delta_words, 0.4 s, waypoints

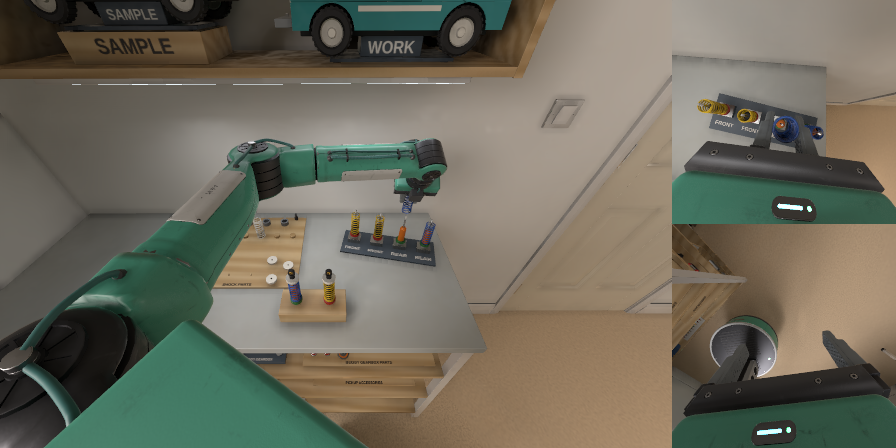R 550 514 6, 0 100 0, 86 0 -51, 110. L 218 448 620, 7 87 49, 99 0 -12, 28. Base. Head 31 41. Camera 659, 0 66 75, 100 0 0

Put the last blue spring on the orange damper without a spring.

R right 0 tipaway 0 L right 5 down 35 tipaway 0 close 28 B500500500 E499500
